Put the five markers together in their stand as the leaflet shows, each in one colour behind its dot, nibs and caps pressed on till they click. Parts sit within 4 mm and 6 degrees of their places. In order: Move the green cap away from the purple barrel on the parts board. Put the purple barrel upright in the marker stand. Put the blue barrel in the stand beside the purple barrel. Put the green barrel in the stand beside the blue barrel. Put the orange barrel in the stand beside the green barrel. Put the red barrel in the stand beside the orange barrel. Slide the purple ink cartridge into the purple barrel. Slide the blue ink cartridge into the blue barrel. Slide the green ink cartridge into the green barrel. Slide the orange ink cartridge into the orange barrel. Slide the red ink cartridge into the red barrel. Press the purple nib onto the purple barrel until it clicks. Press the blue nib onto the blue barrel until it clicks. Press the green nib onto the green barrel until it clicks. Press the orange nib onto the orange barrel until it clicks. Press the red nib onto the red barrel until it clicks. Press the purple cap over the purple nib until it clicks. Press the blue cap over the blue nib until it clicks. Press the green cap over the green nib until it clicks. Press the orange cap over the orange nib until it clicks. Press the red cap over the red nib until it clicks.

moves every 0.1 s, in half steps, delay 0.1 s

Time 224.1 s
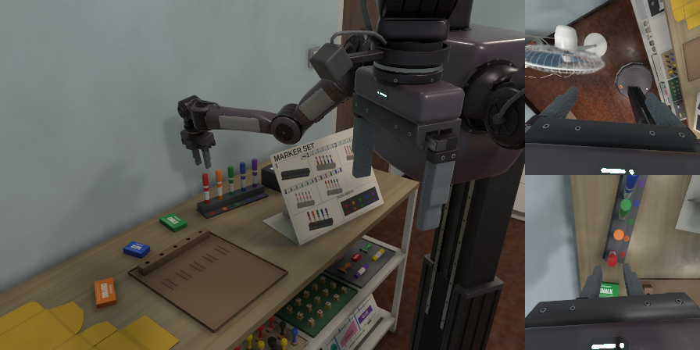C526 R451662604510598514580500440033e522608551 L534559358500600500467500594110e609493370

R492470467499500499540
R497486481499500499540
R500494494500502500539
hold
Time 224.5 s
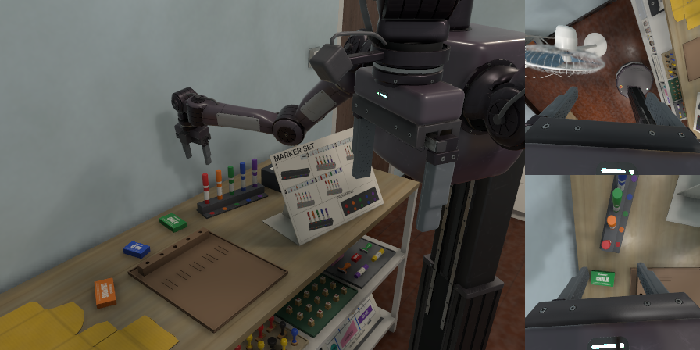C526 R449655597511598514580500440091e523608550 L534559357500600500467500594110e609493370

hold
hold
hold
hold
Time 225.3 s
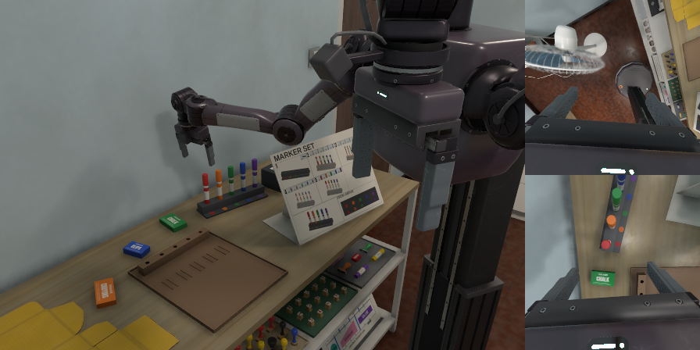C526 R449655597511598514580500439109e523608550 L534559358500600500467500594110e609493370

hold
hold
hold
hold
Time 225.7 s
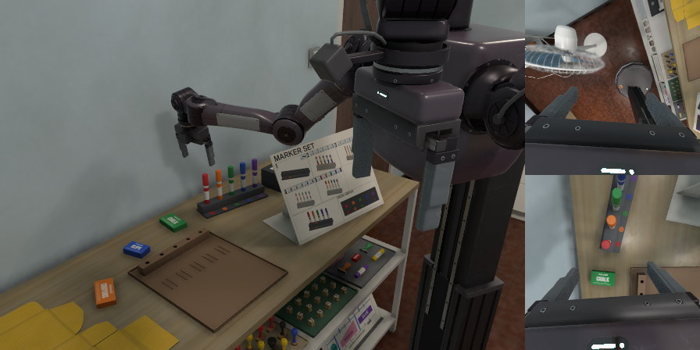C526 R449655597511598514580500439109e523608550 L534559358500600500467500594110e609493370

done
